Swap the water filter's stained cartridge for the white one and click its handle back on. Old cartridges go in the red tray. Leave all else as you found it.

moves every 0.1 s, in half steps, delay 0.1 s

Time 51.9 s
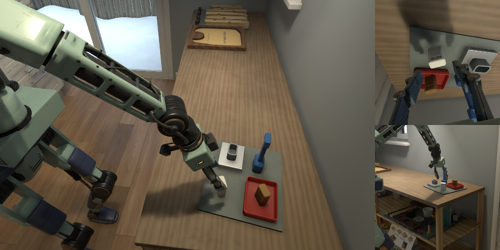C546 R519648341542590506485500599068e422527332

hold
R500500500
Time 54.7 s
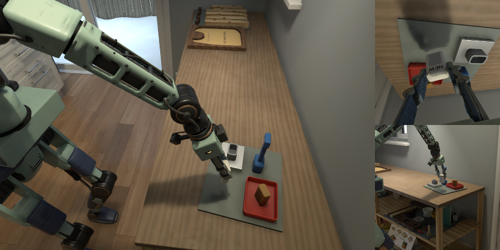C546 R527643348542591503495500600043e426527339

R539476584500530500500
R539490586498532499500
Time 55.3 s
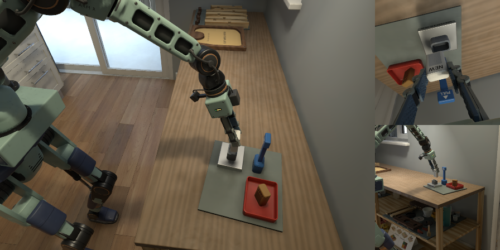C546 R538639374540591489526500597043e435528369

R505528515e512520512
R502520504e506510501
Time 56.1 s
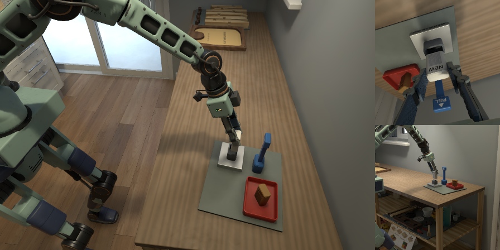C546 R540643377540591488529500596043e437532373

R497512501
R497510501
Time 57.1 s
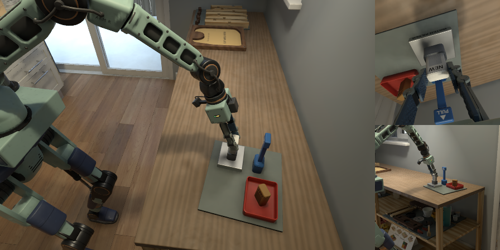C546 R539650377540591488529500596043e439535374

R503512499
R503512499
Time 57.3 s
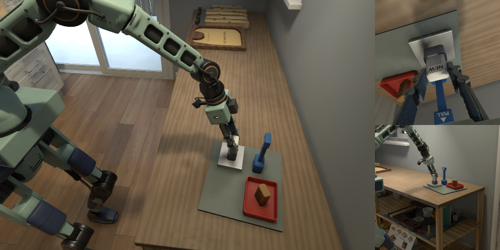C546 R539651377540591488529500596043e439536374

R501512498
R501512498
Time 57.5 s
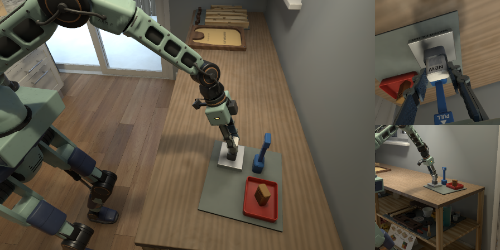C546 R539652377540591488529500596043e440536375

R503512499
R503510499
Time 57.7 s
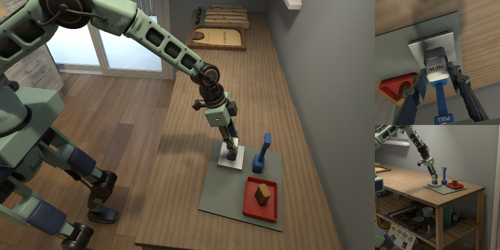C546 R539654377540591488529500596043e440537375

R503506499
hold
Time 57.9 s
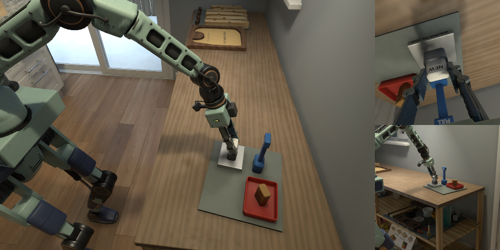C546 R539654377540591488529500596043e441538375

hold
R500500500500500500500
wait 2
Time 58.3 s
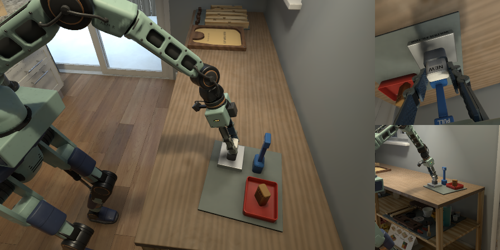C546 R539654377540591488529500596043e441538375

hold
R500502500500500500517
hold
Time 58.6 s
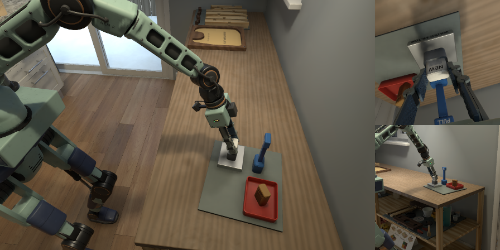C546 R539654377540591488529500596043e441538375

hold
hold
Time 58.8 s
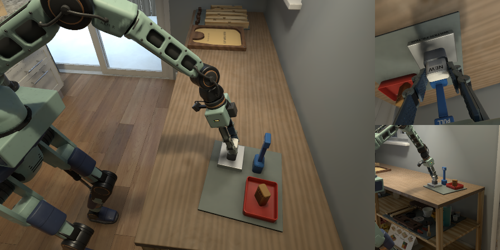C546 R539655377540591488529500596049e441538375

R500498500
hold
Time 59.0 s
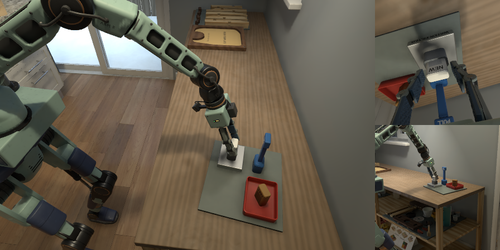C546 R539655377540591488529500596060e441538375

R500494500
R495482501
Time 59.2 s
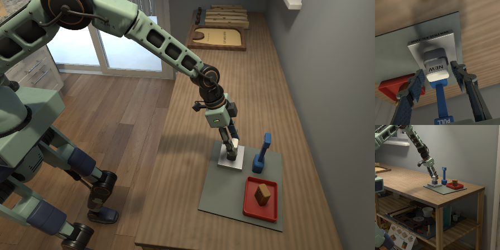C546 R539654377540591488529500596060e441538375

R494464499
R500444496501500498500
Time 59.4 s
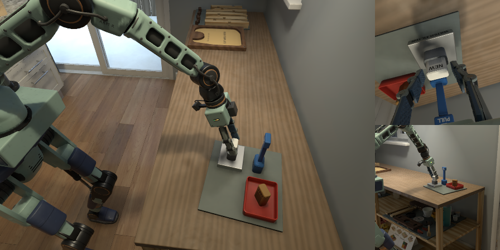C546 R538653377540591488529500596060e440536375

R517430487500500496508
R538428479497500493500
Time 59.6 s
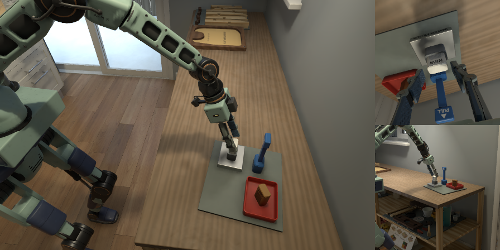C546 R538647377541590488529499596060e438533374

R554434472497500493500
R562438470498502492500
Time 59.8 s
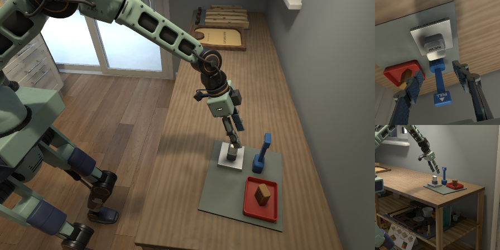C546 R542639374543589487529500596068e437531373

R556446473498502492500
R540460480
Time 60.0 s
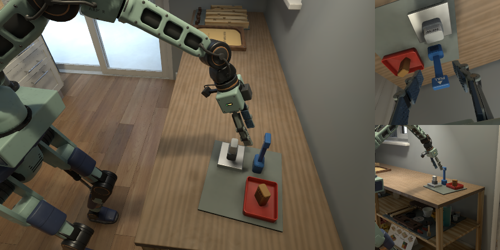C546 R549632371545588486530499595068e437532371

R525476485498500496500
R511490493
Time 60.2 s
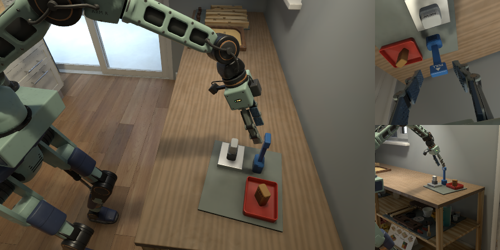C546 R553628369547587486530500595068e439534370

R504498500
hold
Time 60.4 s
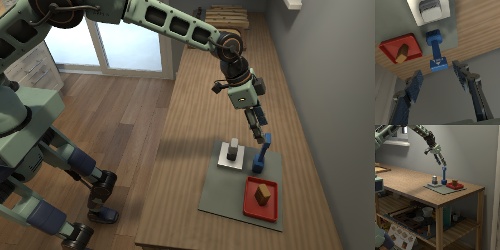C546 R555626368547587485530500595068e439535370

hold
R507512500500500500496
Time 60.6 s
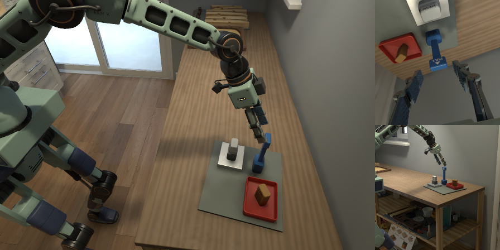C546 R555626368548587485530500595068e439535370

R515526498500498500488
R521538496
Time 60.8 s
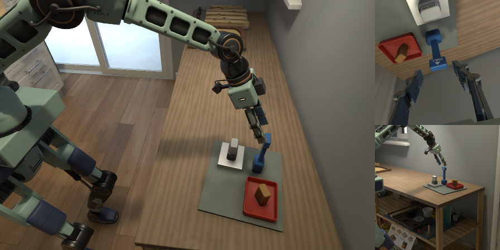C546 R555627368548587485530500595066e439536370

R524540496
R521536496
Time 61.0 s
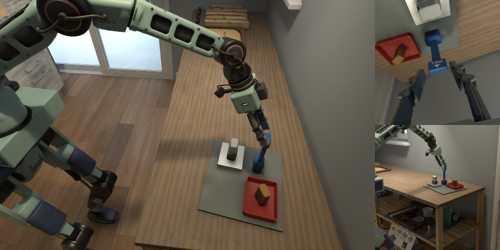C546 R558631367548587485529500596056e442540370

R516528496
R509514496
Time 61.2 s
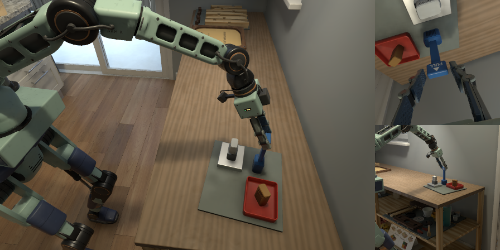C546 R560635367547587485529500596056e444544370

hold
R500500500
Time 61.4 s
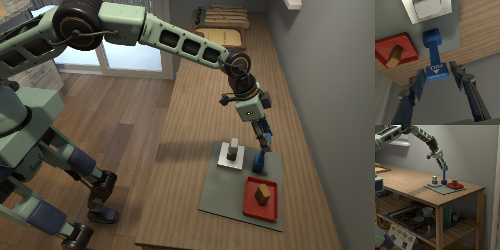C546 R561637367548587485529500596056e445546370

hold
R500500500500500500472
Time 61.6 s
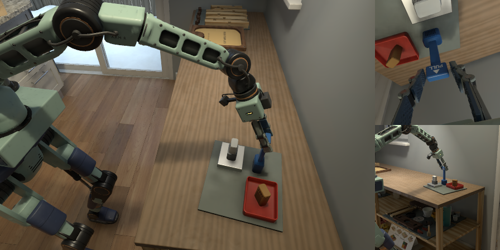C546 R561637366548587485529500596056e445546370

hold
hold
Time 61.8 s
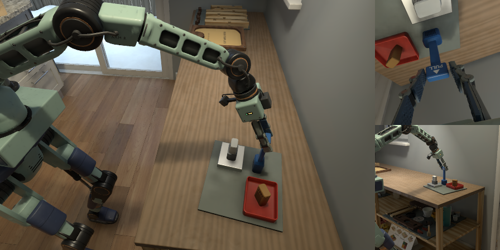C546 R561637366548587485529500596049e445546370

hold
hold
